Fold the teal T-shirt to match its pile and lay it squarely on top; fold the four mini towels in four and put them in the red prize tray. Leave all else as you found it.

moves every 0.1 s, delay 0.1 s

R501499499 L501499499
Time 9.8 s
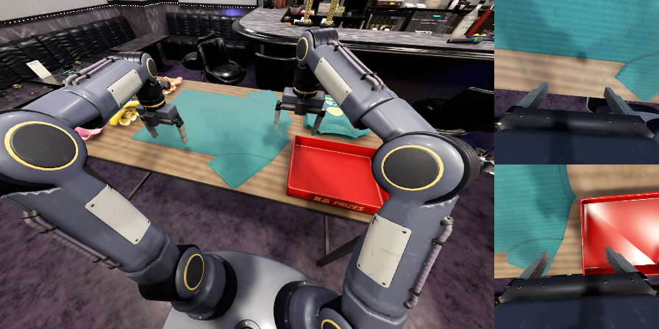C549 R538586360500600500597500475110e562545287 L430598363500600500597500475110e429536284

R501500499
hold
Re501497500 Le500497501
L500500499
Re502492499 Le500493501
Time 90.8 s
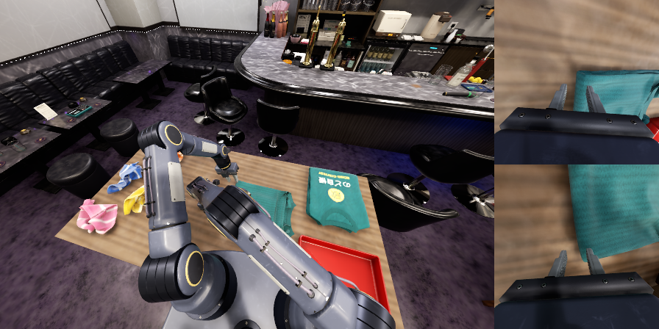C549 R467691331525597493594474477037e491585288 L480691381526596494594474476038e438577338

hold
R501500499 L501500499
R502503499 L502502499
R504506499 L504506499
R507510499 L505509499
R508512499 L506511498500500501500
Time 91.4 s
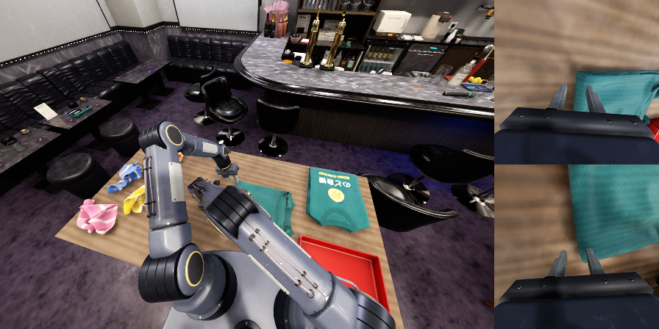C549 R468693331525597493594474477037e491585288 L480693381526596494594474476038e439578338

R508513499 L506512498
R507511498501500500500 L507512498
R505509499 L505509499
R503506499 L503505499
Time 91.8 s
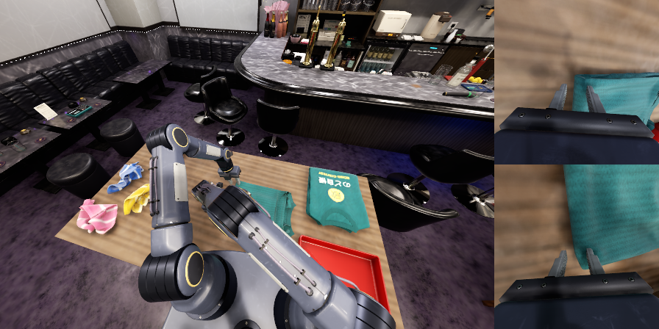C549 R471698331525597493594474476037e491588289 L483698381525597494594474476038e441582340

L501502499
hold
R501499499
hold
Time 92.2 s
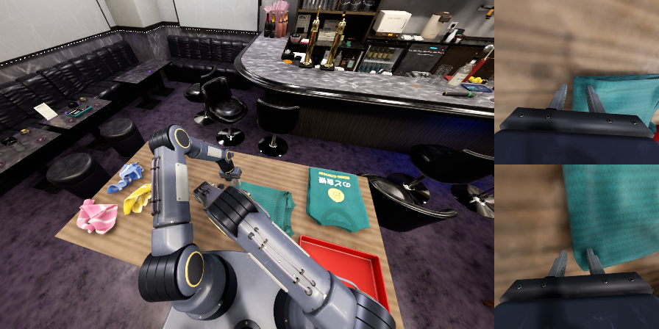C549 R471700331525597494594474476037e491588289 L483700381525597494594474476038e442583341

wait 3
R501500499
R501501498 L501501499
R501502498 L502502499
R501503499 L502502499
R502503499 L501502498
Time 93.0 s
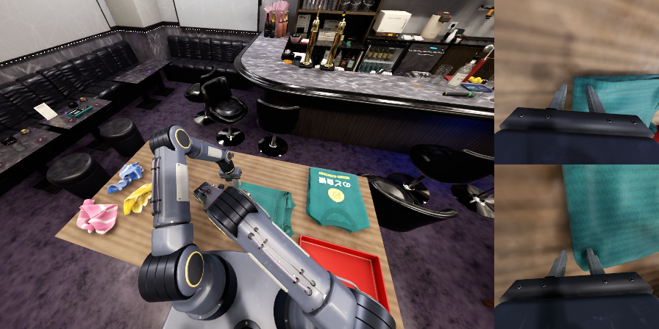C549 R472700330525597494594474476037e491589289 L484700381525597494594474476038e442584341

R502503499 L501502498
R502502499 L501502498
R501502499 L501502499
R502503499 L501502499
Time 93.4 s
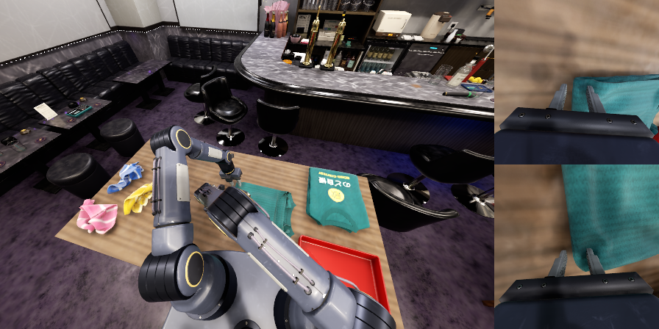C549 R472702331525597494594474476037e491590290 L484701381525597494594474476038e442584342

R502503498 L501502499
R502503498500500500496 L501501499500500500495
hold
R501502498 L501502499
hold
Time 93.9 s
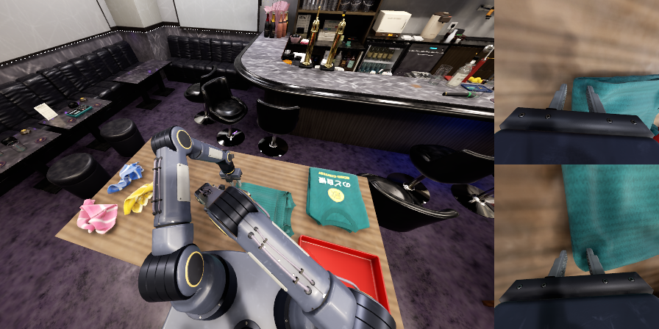C549 R472702331525597494594475476037e491589290 L484702381525597494594474476038e443585342

L501501499
hold
R502502499500500500494 L502501499500500500494
hold
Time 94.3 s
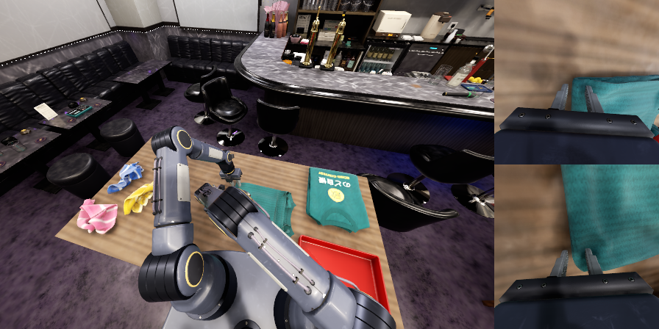C549 R472702331525597494594474476033e491590290 L484702381525597494594475476033e443585342

R503501499500500500495 L502500499500500500494
L502500499
R503500498500500500490 L502500499500500500492
R504501498500500500490 L503500499
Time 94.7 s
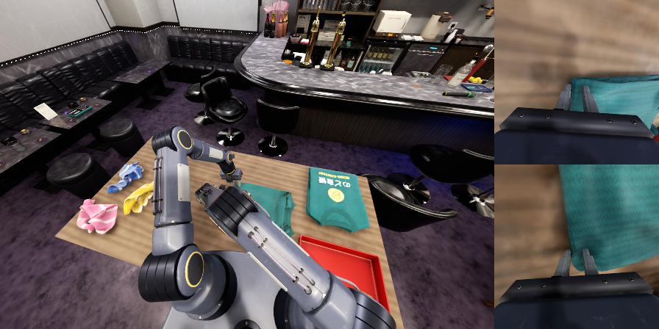C549 R472702331525597494594474477023e491590290 L485702381525597493594474477022e443585342

R504501498500500500496 L503501498500500500494
L503501498
R503502498500500500495 L503501498500500500495
R504502498500500500495 L503501498501500501495
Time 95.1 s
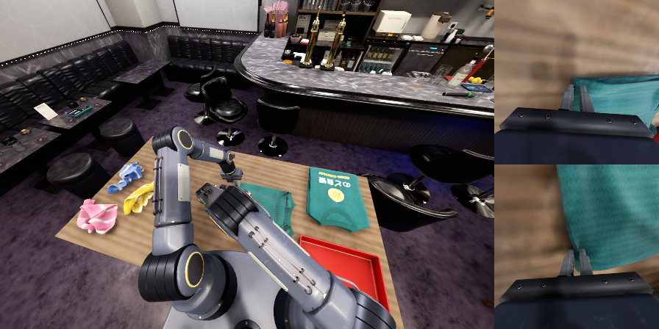C549 R473702330525597494594474477010e491589290 L485702381525597493594474477011e443585342

R504501498 L503502497
L503501498500500500500
R503501498 L503501498
R504502498500500500490 L503502498
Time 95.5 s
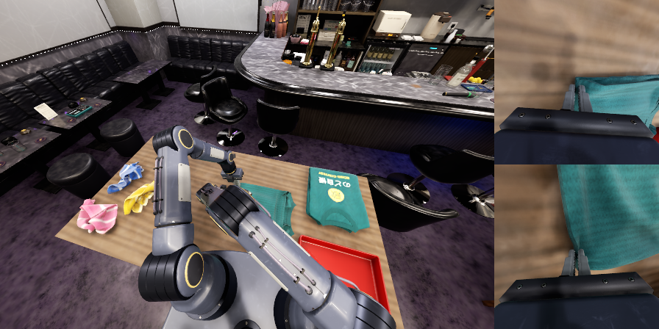C549 R474702330525597494594474477005e492588290 L486701381525597494594474477007e444584342

hold
R503501498 L502501498
hold
R502502498
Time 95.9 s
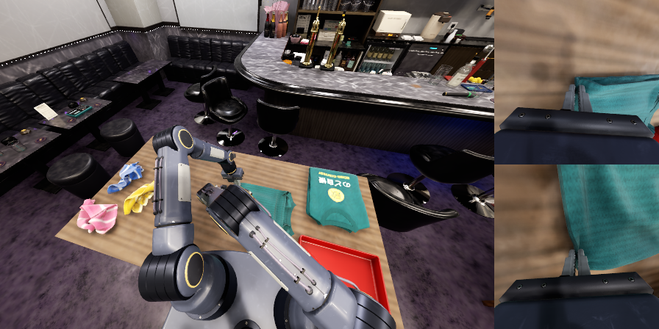C549 R475702330525597494594474477005e492588290 L486701380525597494594474477007e444584342

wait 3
R503496498 L503496497500500501500
R504489498501500501500 L504490497500500502500
R506480497501500503500 L506482497501500503500
R506473497501500503500 L507475497501500503500
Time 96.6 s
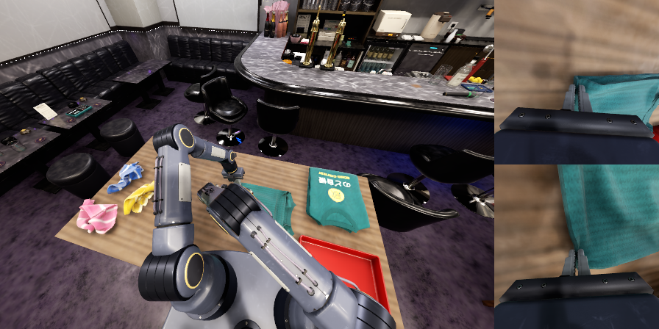C549 R475699330524597494594475476005e492586289 L487698380523597493594476477006e445582341

R507470497501500503500 L509471497501500503500
R508470497501500503500 L509471497501500503500
R510471497501500503500 L510471497501500503500
R511472496500500503500 L511472496501500503500
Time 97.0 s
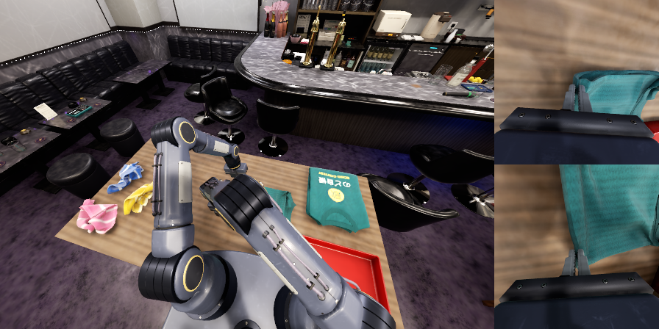C549 R478687329520598496595480476005e497574287 L490687379519598495595480476006e449574337

R512472496500500503500 L513472496501500503500
R513472496501500503500 L514473496501500503500
R514473496501500503500 L514473496501500503500
R514474495501500503500 L514473496501500504500
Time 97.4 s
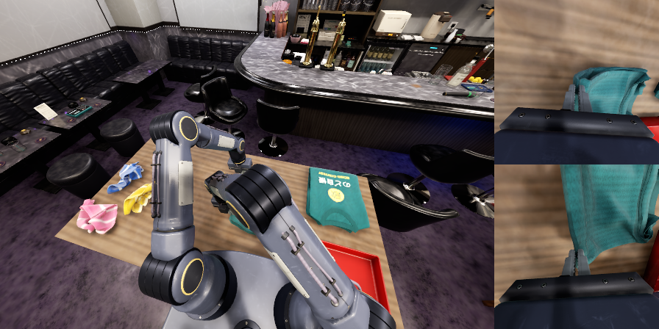C549 R483676328515599497596484476005e504563284 L495676378515599496596484476006e453566333

R515473495501500503500 L515473495501500504500
R515474495501500503500 L516473495501500503500
R515473495500500503500 L515473495500500503500
R515474495500500503500 L515474496500500503500
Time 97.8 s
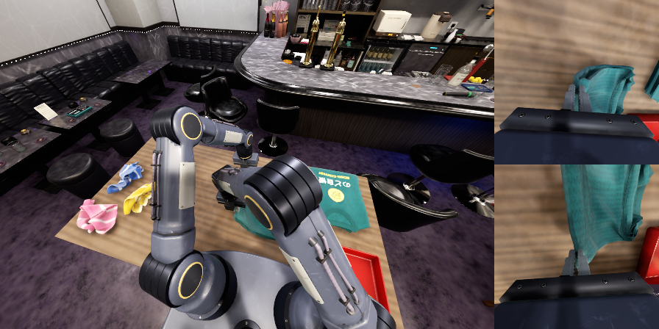C549 R489666326511599498596489476005e512553281 L501665376510599498597489476006e458559328

R516475495 L516475496
R517475495501500502500 L517474495501500502500
R517474495501500502500 L517474494501500502500
R517475494500500502500 L517475494501500502500
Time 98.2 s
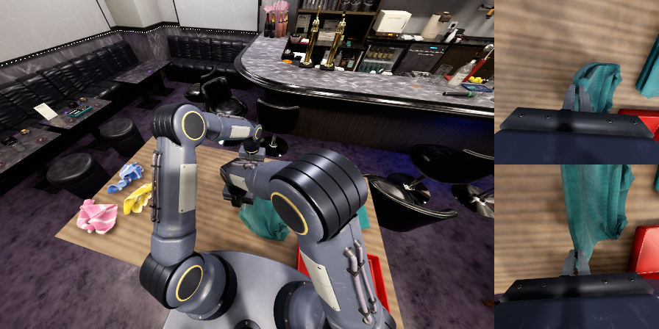C549 R495655325508600499597492476005e520546276 L507655375507600498597493476006e462555324

R518475494500500502500 L518475494501500502500
R517476494500500502500 L517476495500500503500
R517475495501500502500 L517475495500500503500
R517475495501500502500 L518475494
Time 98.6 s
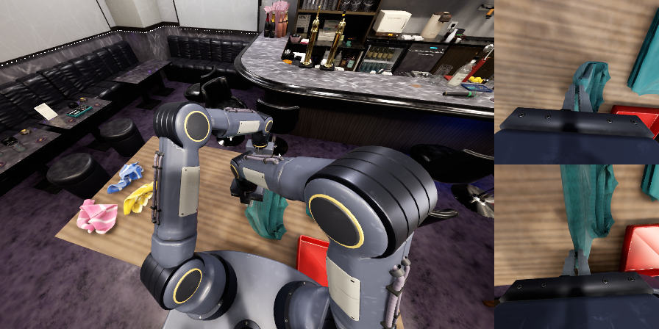C549 R502645323505600499597495476005e530539271 L514645373504600499597496476006e466552321

R518475494500500502500 L518475494501500502500
R517475494500500502500 L517475494501500502500
R517475494500500502500 L517475495501500502500
R516475494501500502500 L517474495
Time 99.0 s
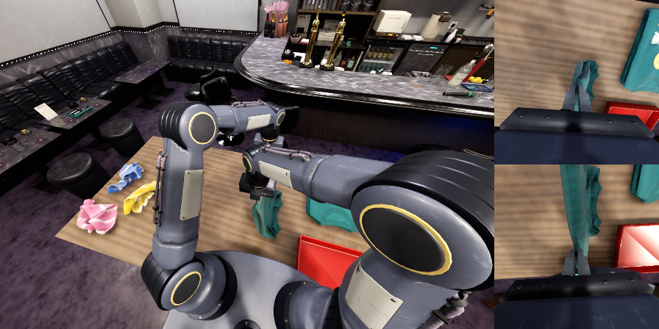C549 R509635321502600500597498476005e539534265 L521636371501600500597499476006e470550318

R517474494 L517474494500500501500
R517474494 L517474494
R516474494 L516475494
R515475494 L516475494
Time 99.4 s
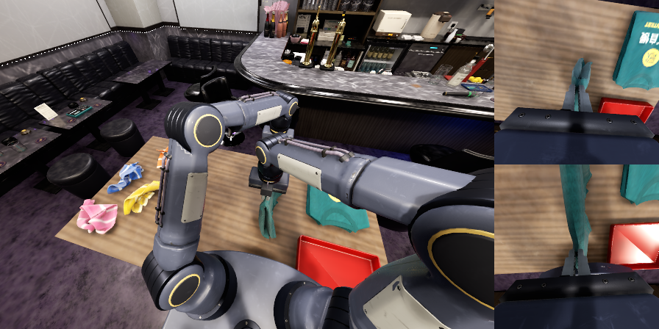C549 R516625319500600501597500476005e549532258 L528625369500600500597500476006e473549316

R515475494 L516475494
R515475494 L516475494
R516474494 L516474494
R516474494 L516474493
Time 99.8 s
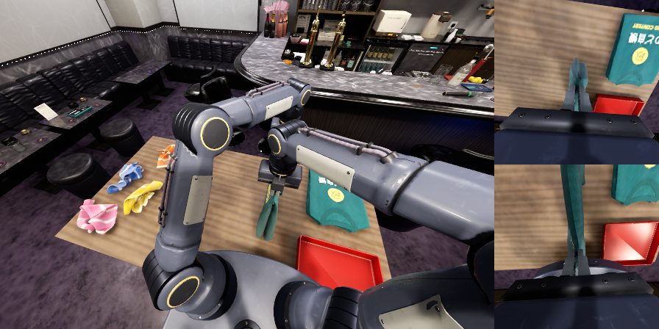C549 R522615317500600501597500476005e556530252 L535615367500600500597500476006e477549314

R516474494 L516474493
R515475494 L515475494
R512479494 L512479495
R508484495 L509484496
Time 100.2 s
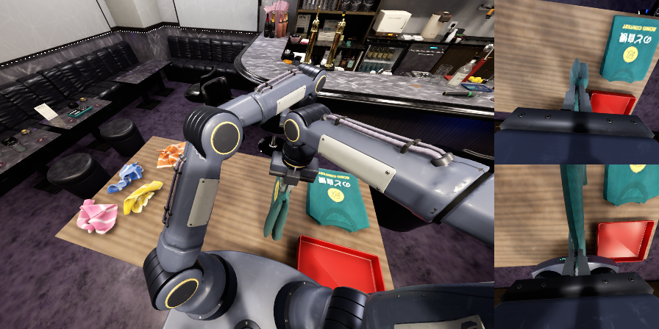C549 R528605315500600501597500476005e563530247 L541605365500600500597500476006e482550313

R504491497 L504491497
hold
hold
hold
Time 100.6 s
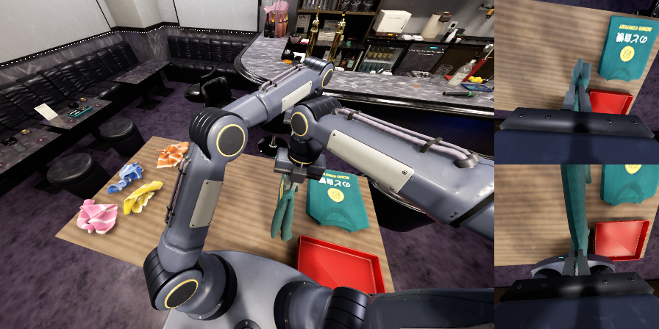C549 R530602314500600500597500476005e565530245 L543602364500600500597500476006e485551313

hold
hold
R498499499 L498499500
hold
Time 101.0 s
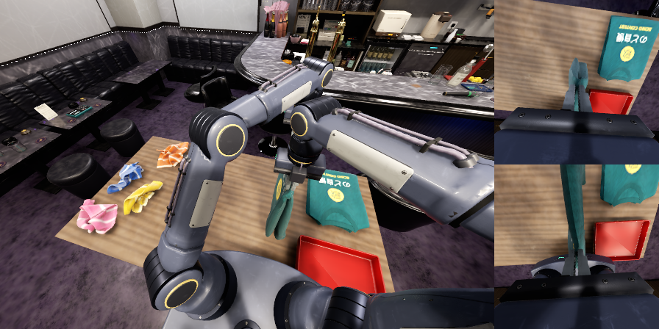C549 R530602314500600500597500476005e565530245 L543602364500600500597500476006e485551313

hold
hold
R499500498
hold
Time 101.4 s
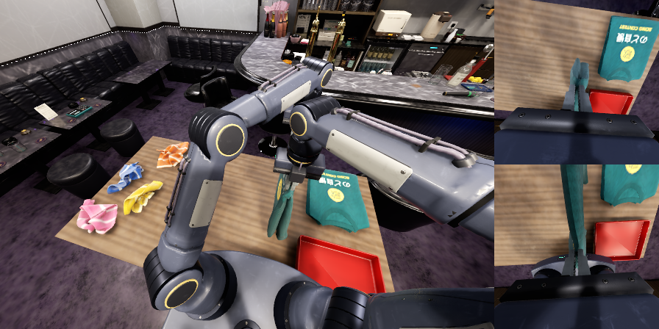C549 R530602314500600500597500476005e565530245 L542602365500600500597500476006e484551313

hold
hold
hold
hold
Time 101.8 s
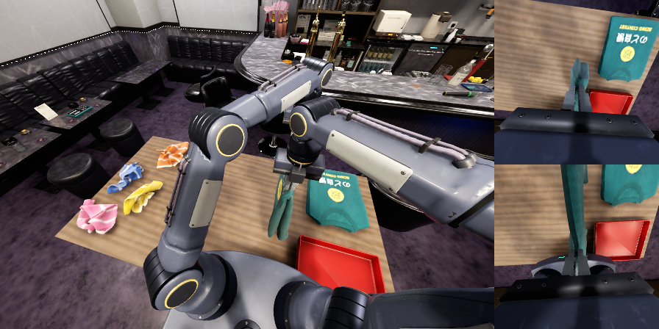C549 R530602314500600500597500476005e565530245 L542602365500600500597500476006e484551313

hold
hold
hold
hold
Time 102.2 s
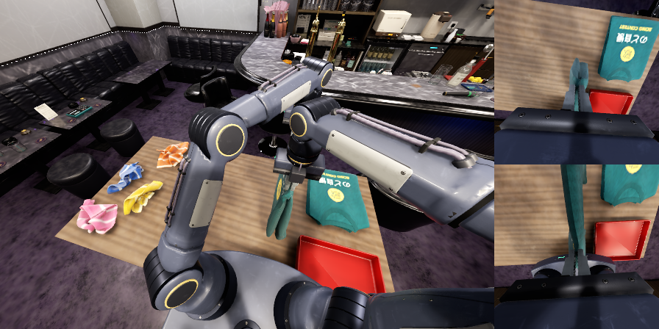C549 R530602314500600500597500476005e565530245 L542602365500600500597500476006e485551313

hold
hold
hold
hold
R502498497500498500500 L498499497500498500500
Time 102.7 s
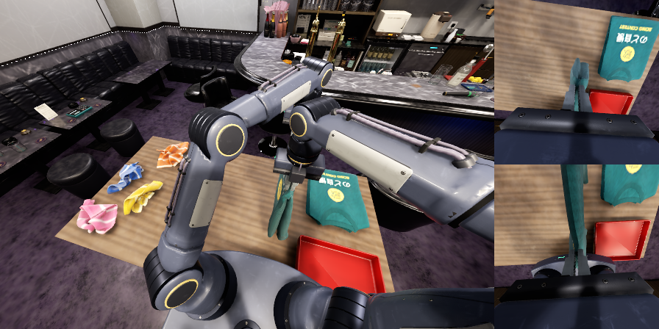C549 R530602314500600500597500476005e565530245 L542602365500600500597500476006e485551313

R506498494500495500500 L496498496501495500500
R510497491500492501500 L495497494501492500500
R513497490499490501500 L494496492500489500500
R515497490499488500500 L493497492500488500500
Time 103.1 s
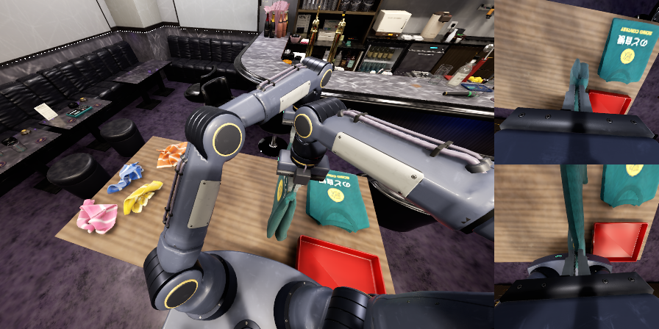C549 R532601313500600500598500482005e567531243 L541602364500600500598500482006e483550311

R515498489500488500500 L493497491500488500500
R515498489500488500500 L493497490500488500500
R516498490500488500500 L494497490500488500500
R516498491500487499500 L494498490500488500500
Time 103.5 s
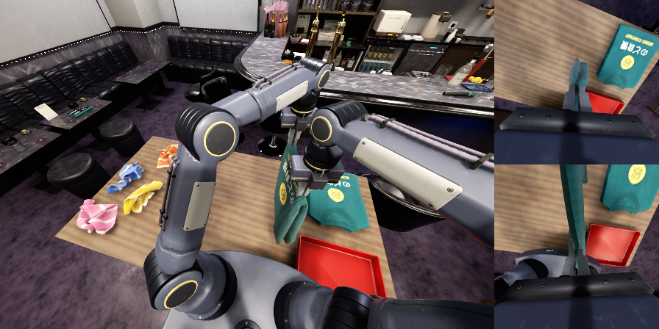C549 R538601309499600500600501499004e573532239 L539601360500600500600500499006e480546308

R515498491500488499500 L494499489500488500500
R515498491500488500500 L494498489500488500500
R515499492500488500500 L494498488500488500500
R516498492500488500500 L494498488500488500500
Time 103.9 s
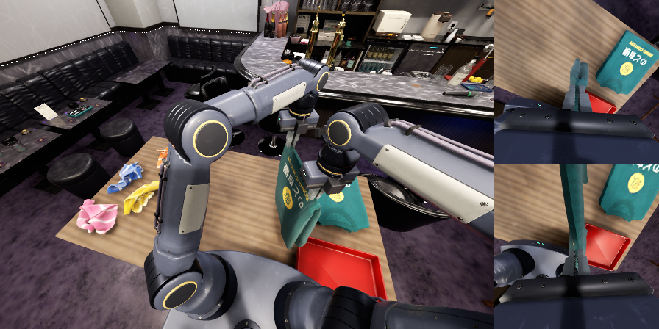C549 R545600305500600500599500516004e578533235 L537600357500600500599500516006e478543305

R515498492500488499500 L494499487500488500500
R515498493500488500500 L494498487500488500500
R514499494500488500500 L494498487500488500500
R515499495500488500500 L494498486500488500500
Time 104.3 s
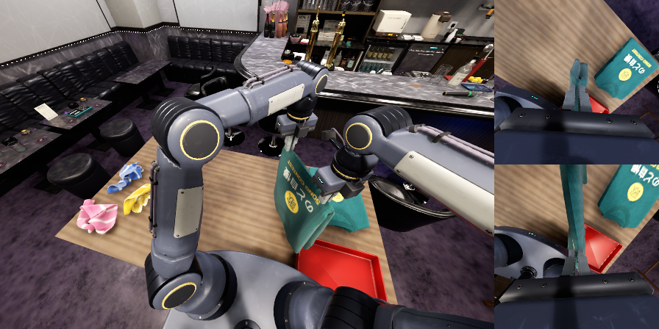C549 R552600303500600500595500533004e582535231 L535600352499600500595500533006e475541301

R514498495500487499500 L495499486500488500500
R514498495500488500500 L495498485500488499500
R514498495500488500500 L495498485500488500500
R514498496500488500500 L495498484500488500490
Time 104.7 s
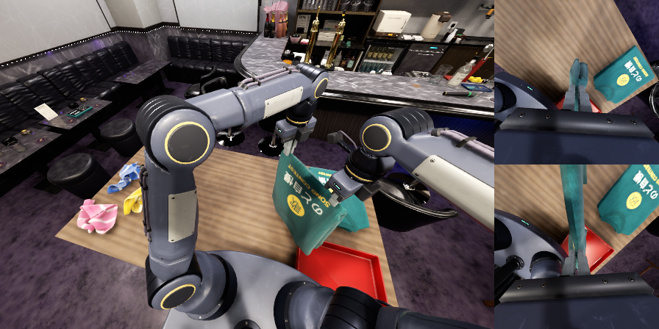C549 R558600301500600500588500548004e585536228 L533600347500600500588500548006e472538297

R513498496500488499500 L496498484500488500500
R513499496500488499500 L495498484500488500500
R512499496500488500500 L496498484500488500500
R512498497500488500500 L496498483500488500500
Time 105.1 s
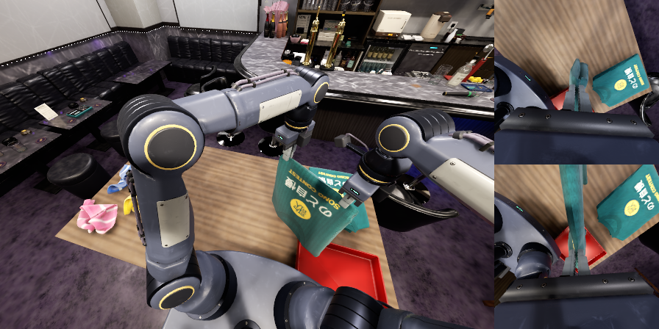C549 R564599300500600500578500562004e587537225 L532599340500600500578500562006e469536293

R512498498500488500500e507503497 L497498482500488500500
R512498499500488500500 L497498482500488500500
R511498499500488500500 L497498483500488500500
R512498499500488499500 L497499482500487500500
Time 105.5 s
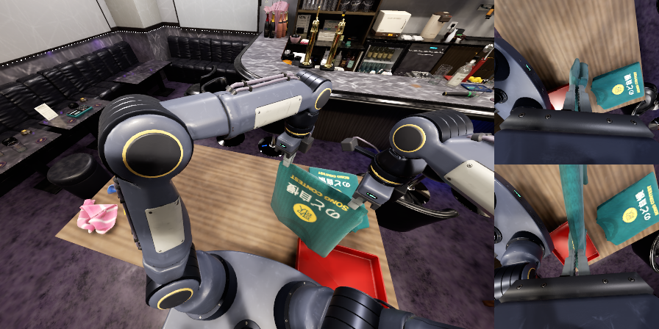C549 R569599299499600499567501575004e589539224 L531599334500600500567500574005e466534289

R511498498501488499500 L498498481500487500500
R510499498500488500500 L499498481500488500500
R510499499500488500500 L499499481500488500500
R510498500500487500500 L499499481500488499500
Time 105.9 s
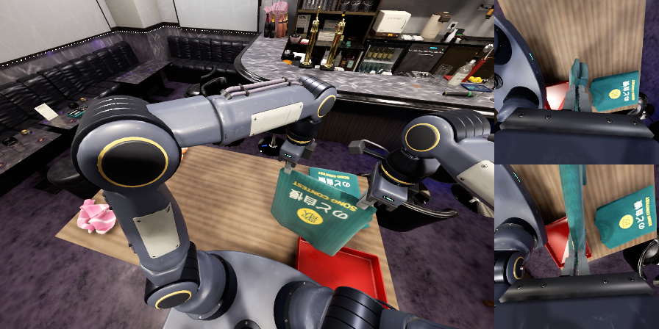C549 R574599299500600499551501586004e590540223 L530599326499600500551500586005e464532284

R509498500500487500500 L499498481500488500500
R508498500500488500500 L500498480500488500500
R508498500500488499500 L500498480500488500500
R508498500501488499500 L500498480500488500500
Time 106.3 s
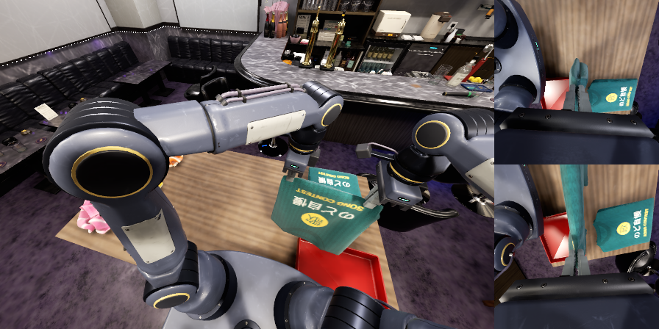C549 R578598300499600499537501593004e590540223 L531598319499600500538500593005e462531282

R507498500501488500500 L501498480500488500500
R506498501500488500500 L502499480500488500500
R506498501500488500500 L502499480500488499500
R505498501500490500500 L501499484500490499500
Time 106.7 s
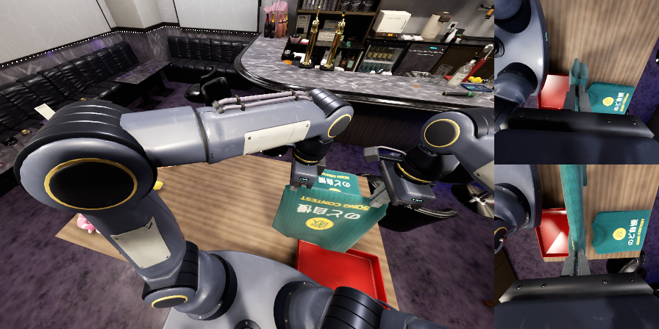C549 R582598300500600500521500598004e590540223 L531598311499600501521500598005e461531278

R503499500500493500500 L501498487500493500500
L500498493500496500500
hold
R499499499
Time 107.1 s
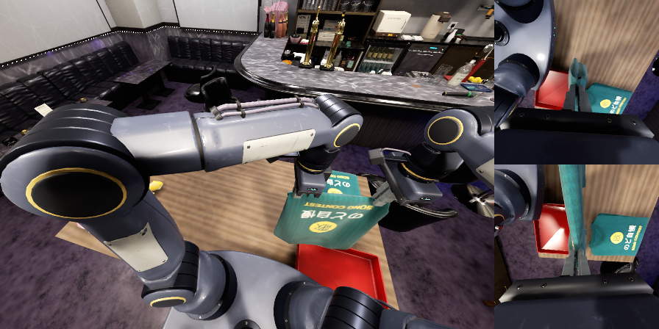C549 R583598301500600499511501599004e590539223 L532598306500600501511499599005e460530277

hold
hold
hold
R499499499500499500500
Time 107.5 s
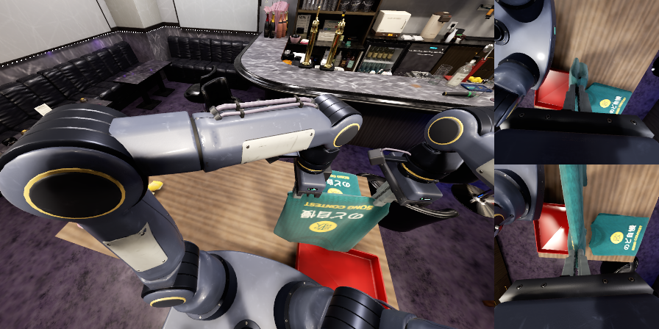C549 R584598301500600499511501599004e590539223 L532598306500600501511499599005e460530277

hold
hold
hold
hold
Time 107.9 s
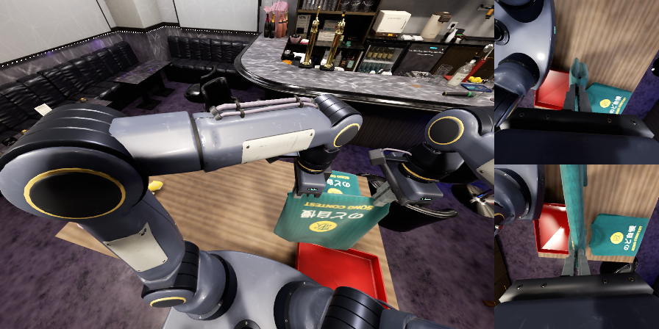C549 R584598301499600499511501599004e590539223 L532598306500600501511499599005e460530277

hold
hold
hold
hold
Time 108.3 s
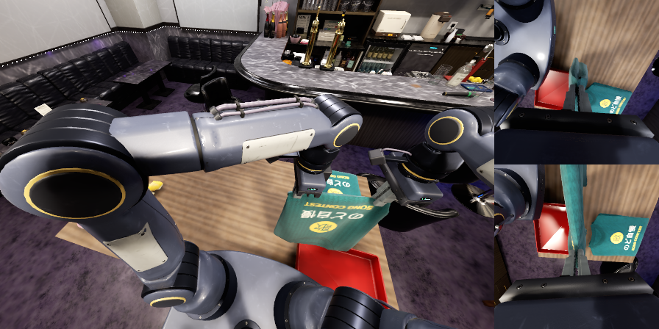C549 R584598301499600499511501599004e590539223 L532598306500600501511499599005e460530277

hold
hold
hold
hold
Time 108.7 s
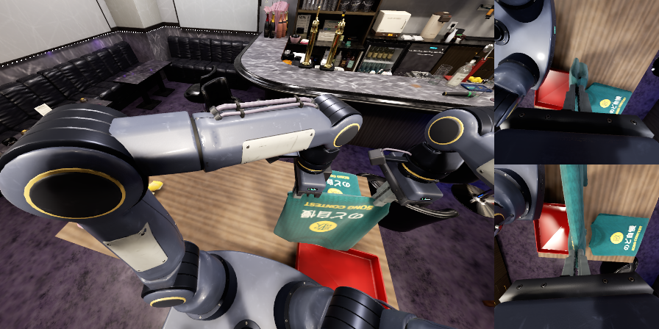C549 R584598301499600499511501599004e590539223 L532598306500600501511499599005e460530277

hold
hold
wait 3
B503497498
B509487494
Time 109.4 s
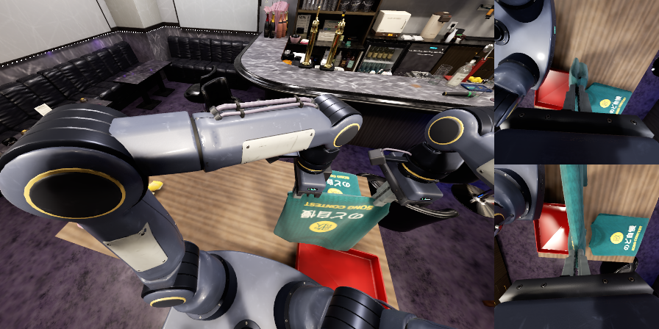C549 R584598301499600499511501599004e590539223 L532598306500600501511499599005e460530277

B518475488
B526463483
B532455479
L501500500 B535450477
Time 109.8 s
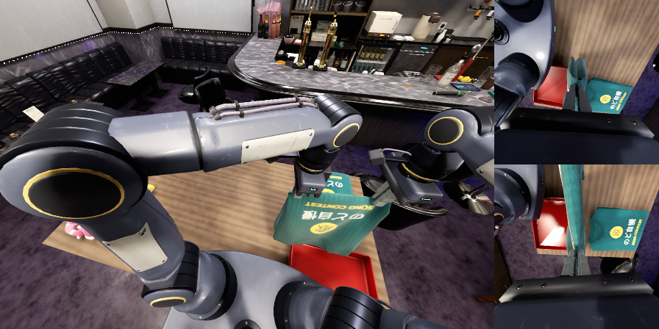C549 R584598301500600499511501599004e591539223 L533598306500600501511499599005e461530277

B535450477
R499499499 B532454479
B527462482
B519474487
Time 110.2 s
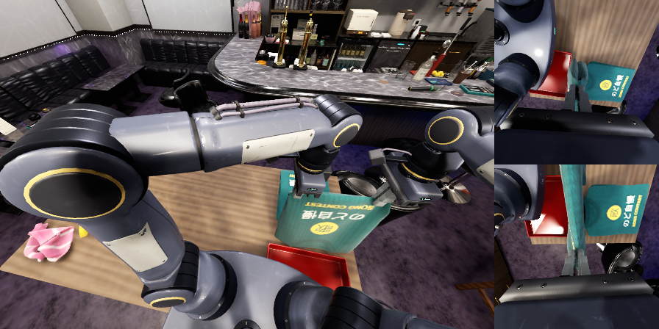C549 R583598301499600499511501599004e589539223 L532598306500600500511500599005e460530276

B510486493
hold
hold
hold
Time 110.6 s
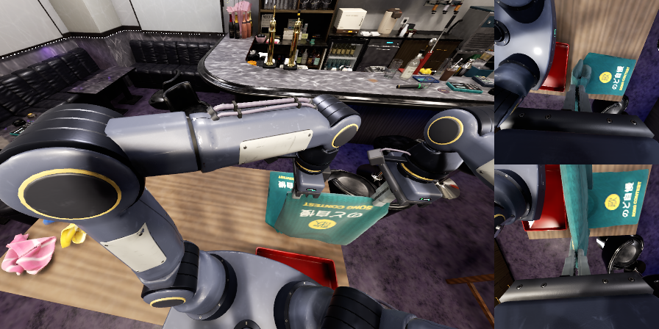C549 R583598300500600499510501599004e590540223 L531598306500600501511499599005e459530276

hold
hold
hold
hold
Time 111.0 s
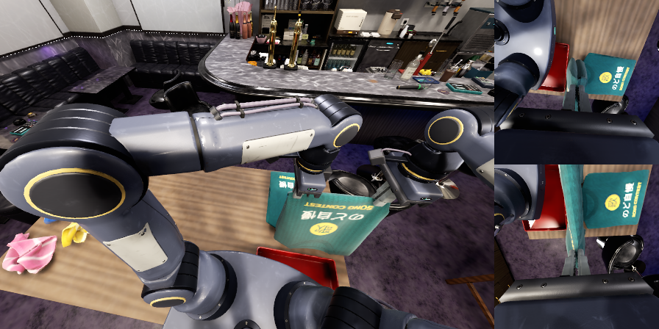C549 R584598301499600499511501599004e590539223 L532598306500600501511499599005e460530276

hold
hold
hold
hold
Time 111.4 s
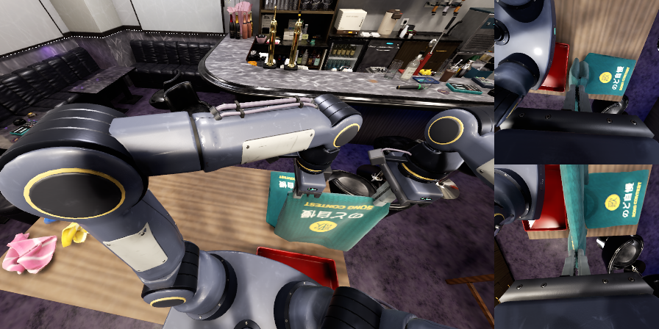C549 R584598301500600499511501599004e590539223 L532598306500600501511499599005e460530277

R498502501 L498502502
R496504503 L496505505
R495508507500501500500 L495508508500501500500
R494510509 L494510510
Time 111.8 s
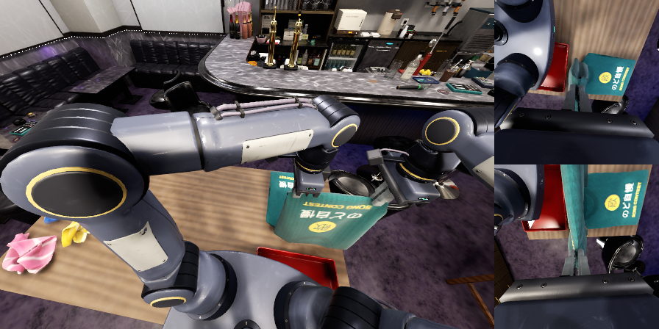C549 R583599302499600499511501599004e588538225 L532599308500600501511499599005e460530277

R496511511501501499500 L496511512500501500500
R497511511501501499500 L497512513
R499512511 L499512512
R500512511 L500512512
